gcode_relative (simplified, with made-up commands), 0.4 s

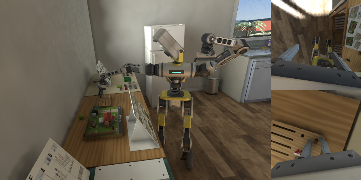R -19 -781 834, 26 -22 -94, -65 -76 0, 29. L 289 181 1208, 0 0 -100, 0 -100 0, 110. Base. Camera 1429 -10 1540, -89 -23 -39, -23 97 -5

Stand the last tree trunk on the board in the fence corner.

T1 G91 G1 X0.0 Y0.0 Z0.0 A0.0 B0.0 C0.0 S3.5
